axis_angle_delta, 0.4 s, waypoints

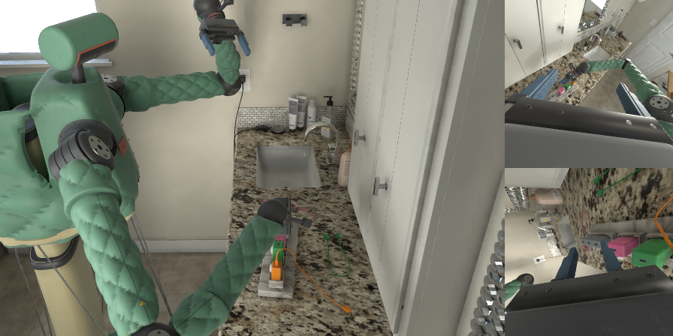R 654 -186 193, 39 70 -60, -12 -60 -79, 43. L 509 14 687, 23 -84 -49, -92 -36 17, 110. Base. Camera 372 -1354 1074, 12 86 -50, 99 -15 -2

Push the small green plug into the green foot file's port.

right position: 7.9 4.8 -2.5; rotation: -0.54 -0.67 0.51 29.0
left position: 0.0 0.0 0.0
base: 0.0 0.0 0.0
